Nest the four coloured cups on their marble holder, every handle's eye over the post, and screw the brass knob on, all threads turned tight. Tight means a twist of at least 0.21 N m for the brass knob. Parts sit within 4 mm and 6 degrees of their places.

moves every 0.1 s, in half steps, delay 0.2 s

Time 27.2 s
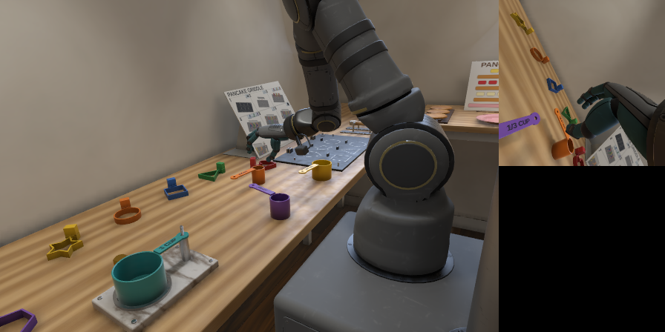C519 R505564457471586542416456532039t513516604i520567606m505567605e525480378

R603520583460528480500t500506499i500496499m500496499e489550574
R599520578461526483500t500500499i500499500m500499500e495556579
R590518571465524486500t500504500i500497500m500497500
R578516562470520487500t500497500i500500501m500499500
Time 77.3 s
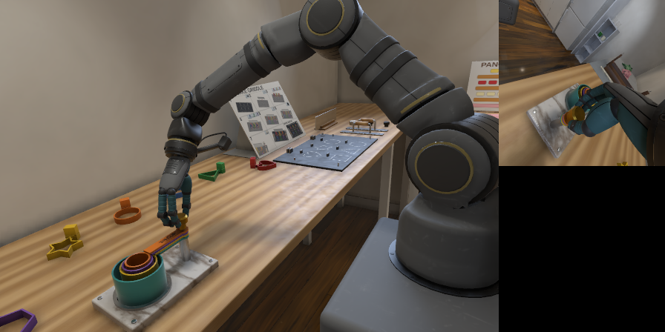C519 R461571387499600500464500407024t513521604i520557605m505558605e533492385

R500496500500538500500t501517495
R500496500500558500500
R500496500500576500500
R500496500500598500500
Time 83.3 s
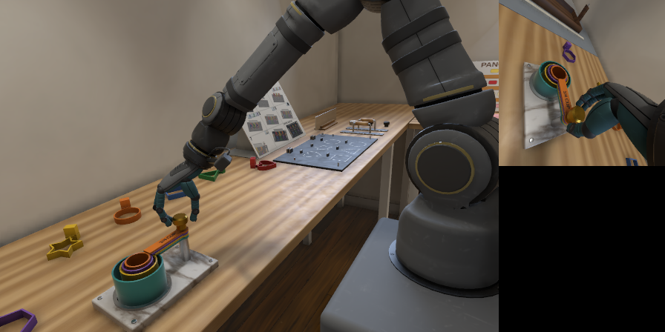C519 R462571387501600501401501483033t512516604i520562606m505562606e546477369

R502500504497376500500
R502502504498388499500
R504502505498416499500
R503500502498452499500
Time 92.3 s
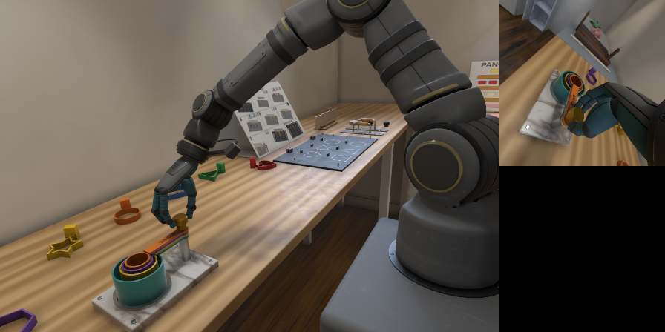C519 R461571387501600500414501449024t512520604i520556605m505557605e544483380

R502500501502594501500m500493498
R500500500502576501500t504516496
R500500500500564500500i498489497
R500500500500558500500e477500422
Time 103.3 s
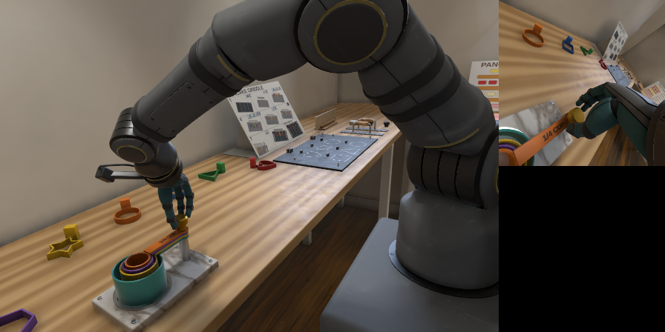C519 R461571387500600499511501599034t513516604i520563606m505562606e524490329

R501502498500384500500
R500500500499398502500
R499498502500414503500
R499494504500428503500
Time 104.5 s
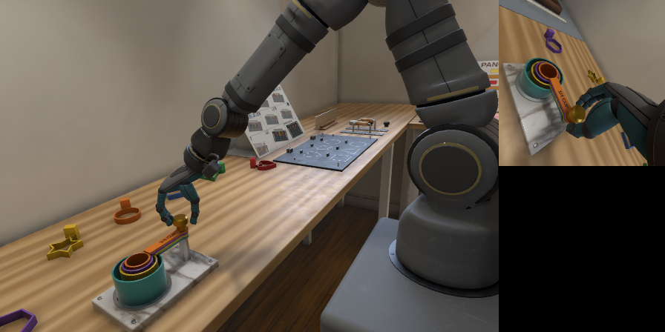C519 R462572387501600501401501517033t513516604i520562605m506562606e546477367

R498496503496372502500
R500498503496370502500
R502500504497382500500
R502502504498400499500
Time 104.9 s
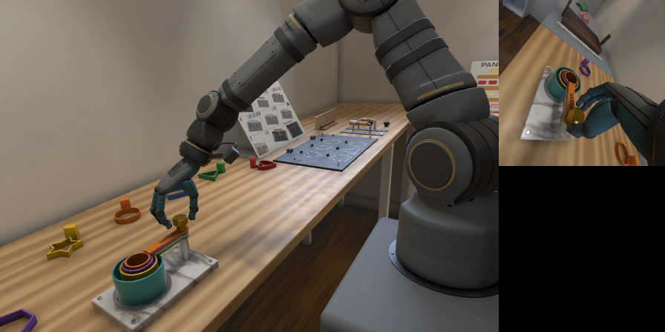C519 R461571386501600501414501449033t513516604i520562605m506562606e546484384

R502502504498434499500
R500500503498466499500
R502500501
hold
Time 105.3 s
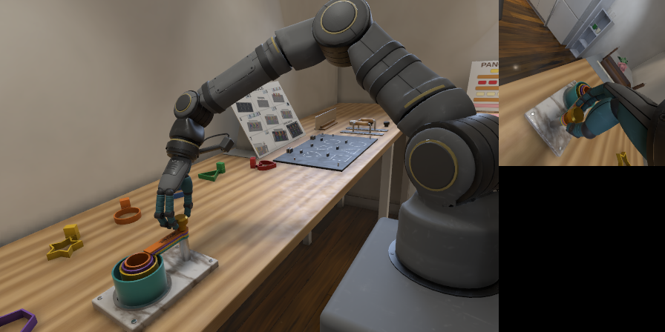C519 R461572387500600500459500409033t513516604i520562605m506562606e539495393

hold
hold
R500498500500506500500t500505500i500496500m500494500
R500498500500512500500
R502498501500526500500i500496500m500494499
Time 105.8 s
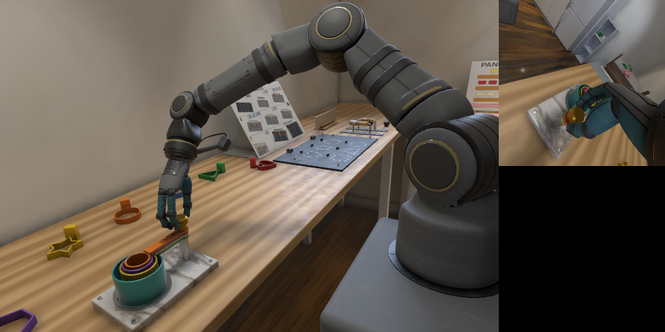C519 R461572387500600500464500407033t513516604i520562605m506562606e538496393

R502498501500538500500t500499500i500496500m500499499
R502498501500558500500i500498500
R502498501500576500500t501507499m499496499
R500500503500600500500t501514497i499496499m499493498
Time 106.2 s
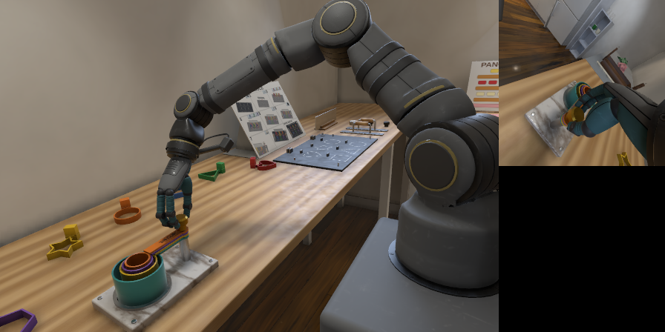C519 R461572387500600500453500412026t513519605i520558605m506558605e540494392

R502500501500616500500t502519495i499493498m499490497
R502500501500626500500
R502502501501626498500i499492498m500491497
R502500501500610500500
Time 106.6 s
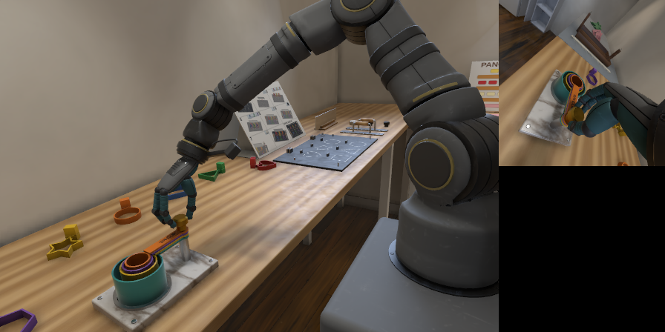C519 R461572387500600500415500448023t512520604i520557605m505556605e546485385

R500500500502588501500
R500500500502572501500i498492498
R500500500500562500500
R500500500500558500500e477496422
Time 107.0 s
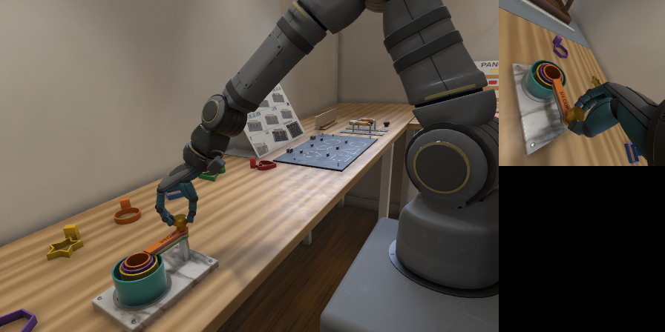C519 R461572387501600500401501511023t512521604i521557605m505556605e546477368

R500500500500556500500
R500500500501558498500
R500500500501568498500e468516410
R500500500502588497500
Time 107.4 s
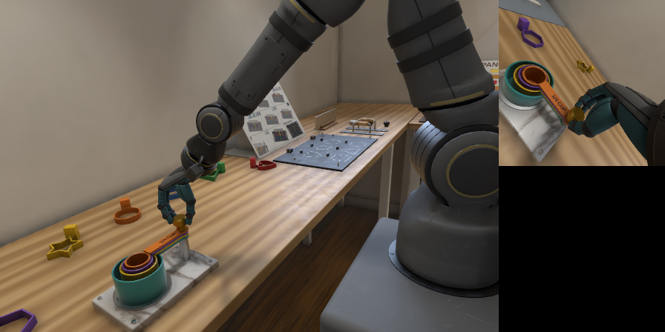C519 R461572387500600499411501545023t512521604i520557605m505556605e542476355

R499498502504606498500
R499498502506620499500
R499498502506626499500
R499498502504630498500
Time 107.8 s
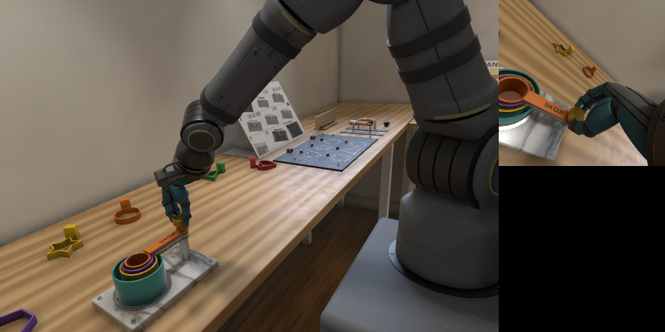C519 R461572387500600497441502581023t513521604i520557605m505556605e536479339

R499498502502632497500
R500498500501632498500
R500498500501632498500
R500498500501630498500
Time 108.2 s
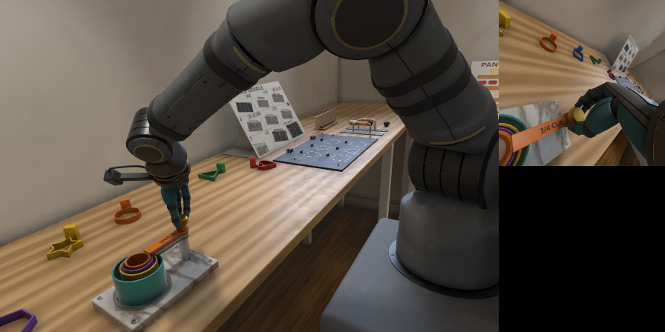C519 R461572387499600499512501599023t512520604i520556605m505556605e524491328

R498498499500626497500
R500498500500614497500
R500498500498594499500
R500498500498560499500
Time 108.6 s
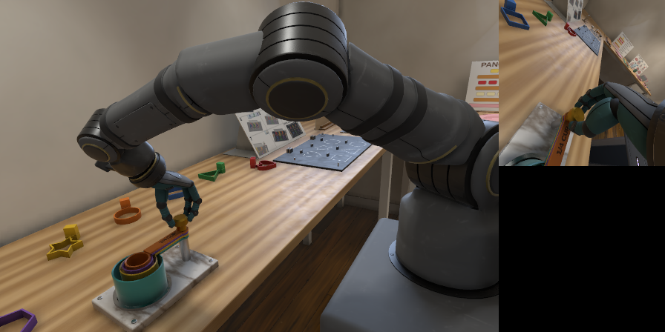C519 R461572387499600501578501563023t511520604i520556605m505556605e511505333

hold
hold
hold
hold
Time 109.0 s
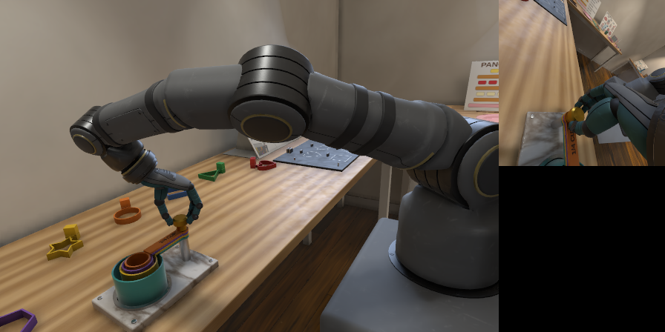C519 R461572387499600501597501525023t511521604i520556605m505556605e506512342

R499498502498494499500t502511498i499495499m500493498
R499498502498486499500t500503500i500499500m500498500
R499498502498474499500t500499500i500501500m500501500
R500498500501460498500t500499500i500501500m500501500
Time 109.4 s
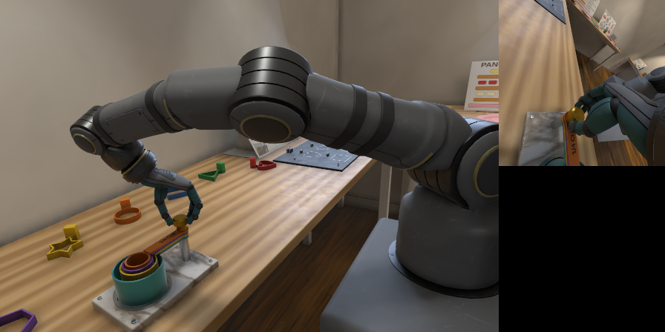C519 R461572387499600500597501526024t512520604i520557605m505556606e506512343

R500500500501440498500t500498500i500502500m500502500
R500500500501420498500t500497500i500502500m500502500
R500498500500400500500t500497500i500503500m500503500
R502498501500384500500m500502499
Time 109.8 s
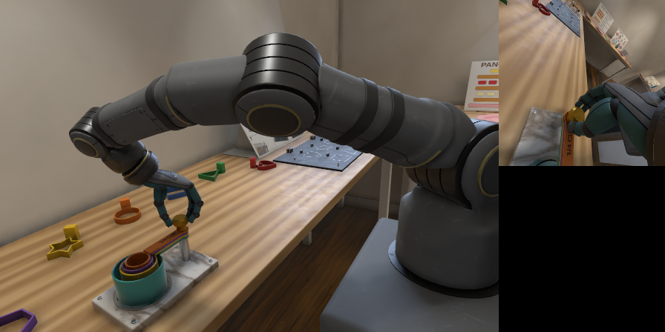C519 R461572387499600500587501549028t511519605i520559605m505559606e508509338

R502498501501374498500
R503498500501368498500t501500500
R503498500501368498500m501501500
R503500500500368500500
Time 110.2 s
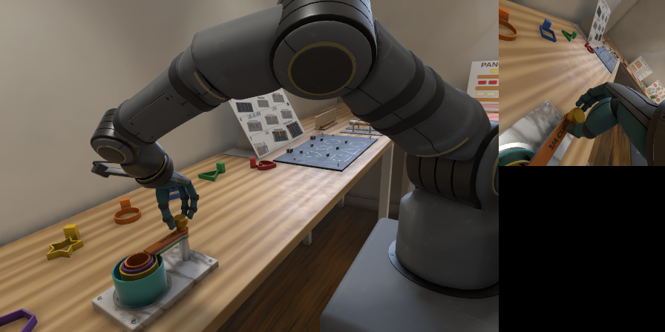C519 R461572387499600500539501592033t511516605i520562605m505561605e517498329

R501502498500368500500
R501502498500370500500
R500502500500384500500
R502500501499400502500
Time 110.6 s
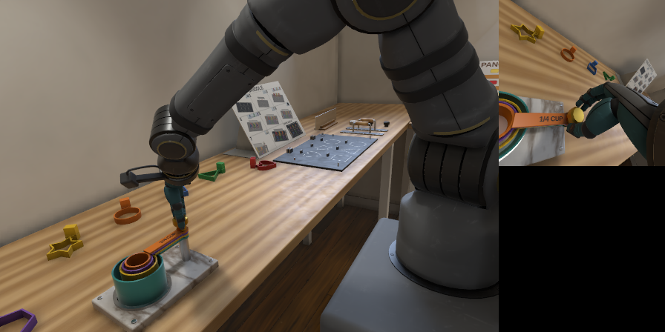C519 R461572387501600499463501593033t512516604i520562605m506562605e531484332

R499496502499416502500
R499494504500430503500
R499494504500440503500e529490580
R499496504499444502500
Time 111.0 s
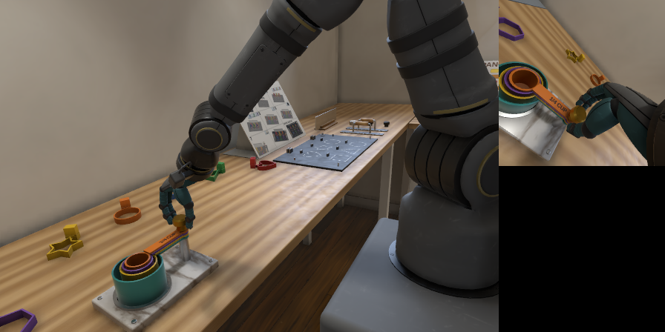C519 R461573386501600499418502557033t512516604i520562605m506562605e539477347

R499498502500446500500
R498496503499440502500e524508581
R499496502497426500500
R497496500497414500500
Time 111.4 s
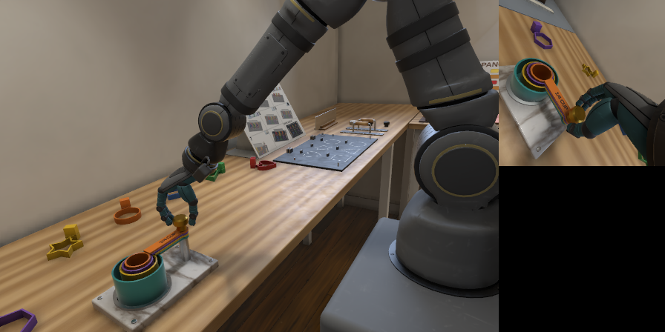C519 R462572387501600500405501531033t512516605i520562605m506562605e544476360

R496494502496396502500
R496494502496382502500
R498496503496374502500
R499498504496372502500
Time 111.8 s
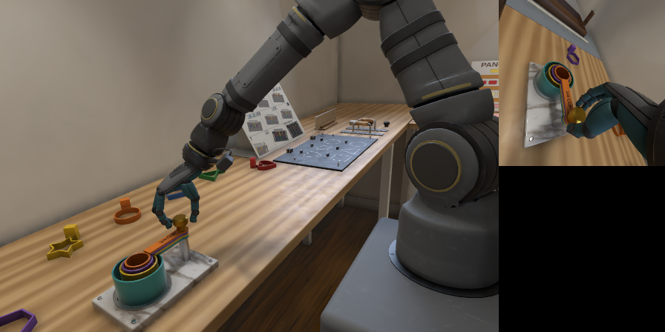C519 R461572386501600501403502476033t512516605i520562605m506562605e547479375

R502500504497380500500
R502500504498396499500
R502500504498430499500
R500500503498464499500
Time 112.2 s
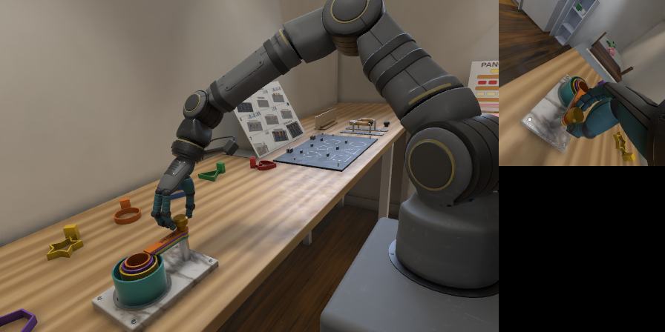C519 R461572387500600501443500418033t512516605i520562605m506562605e543490390

hold
hold
hold
R500500500500506500500t501503500i500497500m500498500
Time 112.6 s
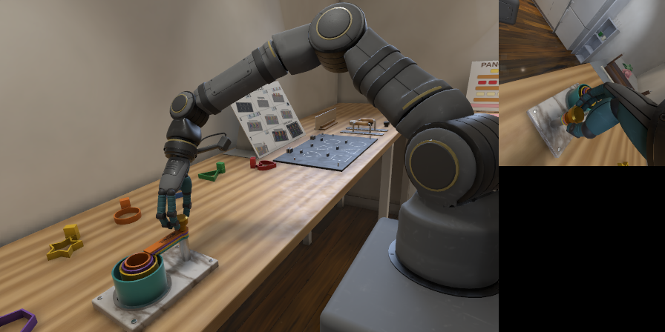C519 R461572387500600500464500407033t512516605i520562605m506562605e538497393

R500500500500514500500t501505500i500494500m500495500
R501500498500526500500t500505500
R501498498500538500500t500505500i500494500m500495500
R502498501500558500500t500499500i500500499m500495500
R500498500500576500500t501505499i499497499m500498499
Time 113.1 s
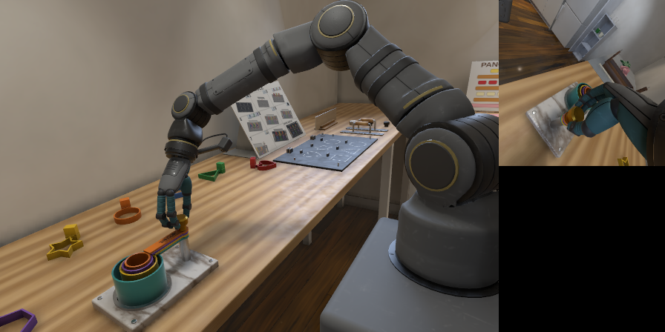C519 R461572387500600500458500409026t513519605i520558606m506558605e539495393

R502500501500600500500t502512497i499494498m499496498
R502500501500616500500t503519495i499491498m499494497
R502500501500626500500t503520495i499491498m500493498
R502500501500626500500t504519495m500493498
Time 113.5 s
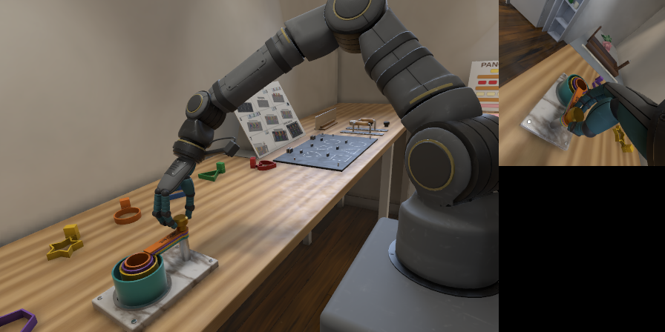C519 R461572387500600500426500433024t511519605i520556605m505556605e545488388

R502500501500610500500i498491498
R502500501502590501500m500492497
R500500500502574501500i498490497
R500498500502562501500
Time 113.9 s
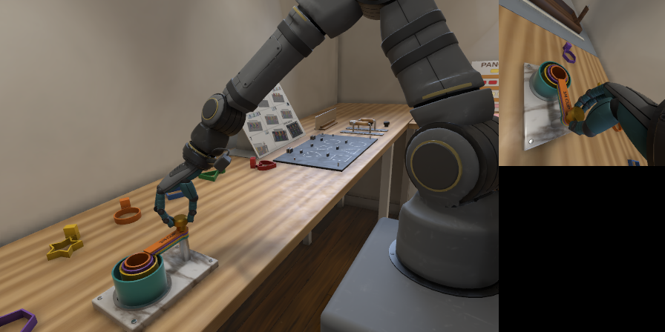C519 R461572387501600500400501498023t511521604i520557605m505557605e547478372

R500498500500558500500e476496419
R500500500500556500500
R500500500500560500500e474506422
R500500500501570498500
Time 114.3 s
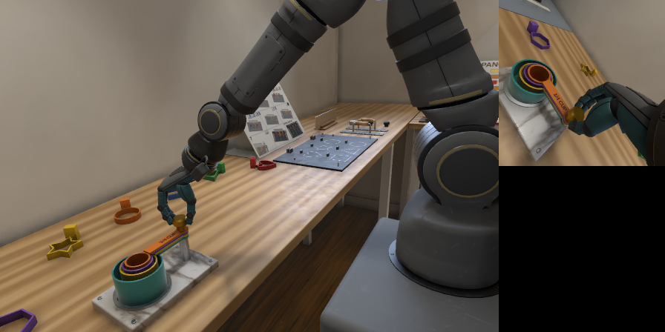C519 R461572387500600500406501534023t512521604i520557605m506556605e543476357

R500500500501590498500
R500498500504610498500e450542397
R497496500506624499500
R497496500506630499500
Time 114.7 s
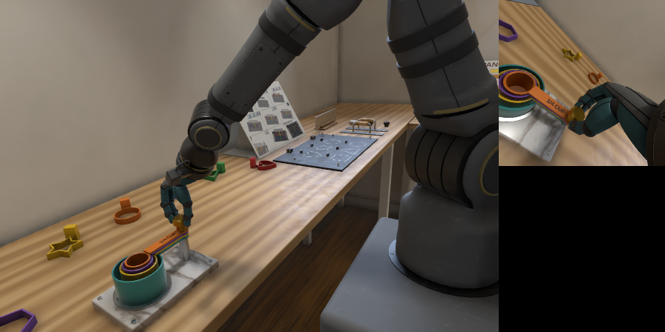C519 R461572387500600498429502571023t512521604i520557605m506557605e538477344

R497496500503630500500
R497498500503630500500
R500498500501632498500
R500498500501632498500
